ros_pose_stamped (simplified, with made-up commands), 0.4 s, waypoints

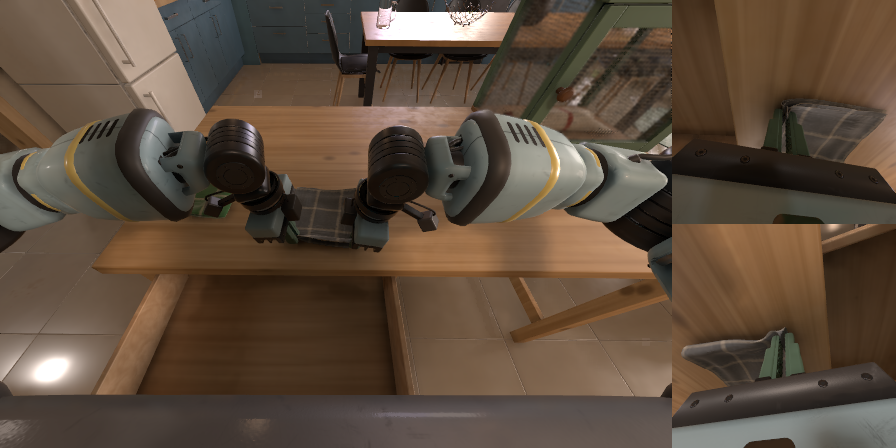R 474 -39 817, 13 17 -98, -99 8 -12, 6. L 486 90 816, 10 -18 -98, 99 -8 12, 7. Base. Head 0 52. Camera 221 0 1192, 62 0 -79, 0 -100 0
right_pose: {position: {x: 0.4744, y: -0.0385, z: 0.8166}, orientation: {x: -0.679, y: 0.726, z: 0.015, w: 0.107}}
right_gripper: {position: 0.0062}
left_pose: {position: {x: 0.4864, y: 0.0900, z: 0.8160}, orientation: {x: 0.734, y: 0.671, z: -0.022, w: 0.102}}
left_gripper: {position: 0.0069}
base: {forward: 0.0000, left: 0.0000, turn_left: 0.000}
head: {pan: 0.001, tilt: 0.907}

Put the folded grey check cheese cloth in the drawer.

right_pose: {position: {x: 0.4735, y: -0.0393, z: 0.8317}, orientation: {x: -0.684, y: 0.722, z: 0.018, w: 0.105}}
right_gripper: {position: 0.0005}
left_pose: {position: {x: 0.4855, y: 0.0915, z: 0.8296}, orientation: {x: 0.730, y: 0.676, z: -0.017, w: 0.098}}
left_gripper: {position: 0.0016}
